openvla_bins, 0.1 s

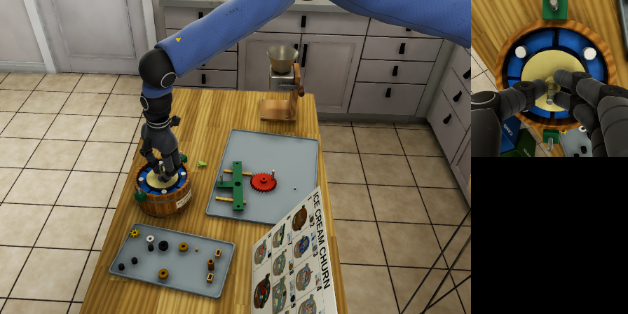R -218 40 1192, -9 70 71, 81 46 -36, 7, tips 0 -15 175, 15 14 177, -15 15 177. Base. Camera 947, 1 -74 -67

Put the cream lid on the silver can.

128 130 129 128 128 128 0 128 128 128 128 128 128 128 128 128 128 128 128
